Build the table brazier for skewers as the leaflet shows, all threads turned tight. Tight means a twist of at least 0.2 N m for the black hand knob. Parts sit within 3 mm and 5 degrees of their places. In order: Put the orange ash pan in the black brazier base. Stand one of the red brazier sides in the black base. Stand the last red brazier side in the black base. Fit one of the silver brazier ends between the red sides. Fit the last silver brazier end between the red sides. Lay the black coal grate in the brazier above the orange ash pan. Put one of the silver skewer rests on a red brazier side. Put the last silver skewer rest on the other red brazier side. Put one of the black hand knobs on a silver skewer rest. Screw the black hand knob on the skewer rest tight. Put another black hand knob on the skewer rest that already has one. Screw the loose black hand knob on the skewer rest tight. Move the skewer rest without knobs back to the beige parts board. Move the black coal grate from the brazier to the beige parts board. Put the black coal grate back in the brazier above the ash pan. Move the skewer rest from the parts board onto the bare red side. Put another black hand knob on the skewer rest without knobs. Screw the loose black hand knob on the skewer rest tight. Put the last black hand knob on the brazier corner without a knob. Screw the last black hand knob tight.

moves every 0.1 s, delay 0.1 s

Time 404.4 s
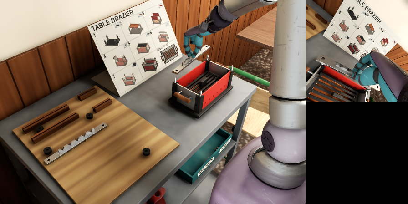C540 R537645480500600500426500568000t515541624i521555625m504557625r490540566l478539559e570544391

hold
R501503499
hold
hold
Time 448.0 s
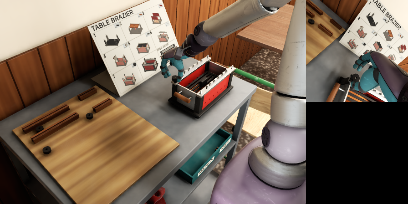C540 R515656459500600500426500567031t514522625i524569625m506569625r490540566l478539560e578544391

R526500506t501502500
R531500523t499500500
R532500531t498499500
R516500530m499494498
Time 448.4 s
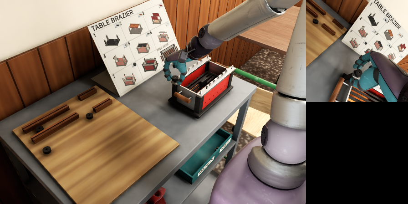C540 R521656460500600500426500567031t516526625i525571626m507573626r490540566l478539560e584545392

R495500525
R480500509i499496499m500499500
R475500492i499499500m500501501
R475499480
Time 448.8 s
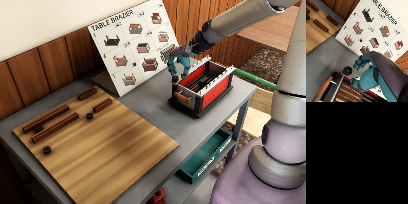C540 R521656467500600500426500567028t515525624i524568625m506568625r490540566l478539560e582546396

R478499474m500501500
R487499468t506502500
R501499467t509507500
R516499485t506507499
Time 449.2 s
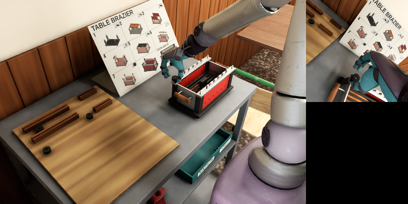C540 R515656459500600500426500567031t514522625i523568626m506569625r490540566l478539560e579544391

R526499506t501502500
R531500524t499500500
R532500531t498499500
R516500530m499494499
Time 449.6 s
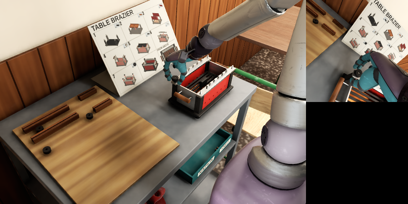C540 R521656460500600500426499567031t516526624i524571626m507573626r490540566l478539560e584545393

R495500525
R480500508i500497499m500499500
R474500492
R475499480
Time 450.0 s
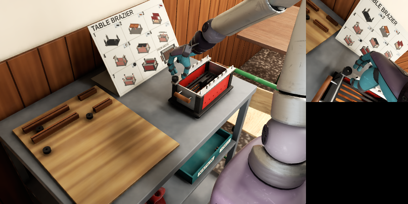C540 R521656467500600500426500567028t515525624i523568625m506568625r490540566l478539560e582546396

R478498474i500501500
R488499468t506502500
R500499467500500500500t510506500
R515499484t507507500
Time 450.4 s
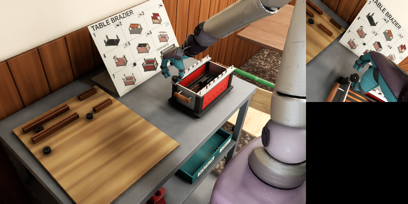C540 R515656459500600500426500567031t513522624i524569625m506568625r490540566l478539560e579544391

R526499506t501502500
R531500523t499500500
R533500530
R519500522m499494498
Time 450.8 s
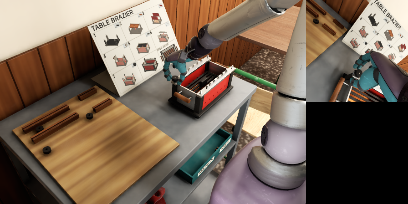C540 R521656460500600500426500567032t516525624i524571625m507573627r490540566l478539560e584545392

R501500509500499500500i499495500
R485500496500492500500i499494500
R480500489500485500500i500498500e503505509
R485499490500478500500m500501500
